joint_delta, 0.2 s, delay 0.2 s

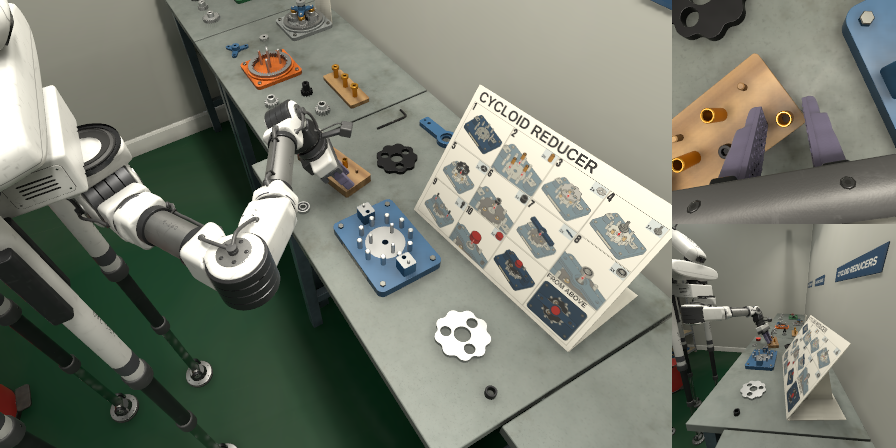R joints 67 96 -89 133 67 -79 -102, 699 -23 50, 48 -8 -88, -16 -99 0, 31. Torso joints 596. Base. Camera 411 -754 846, 21 60 -77, 90 -42 -9

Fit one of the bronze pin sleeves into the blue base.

R501499500501499502500469 B500500500
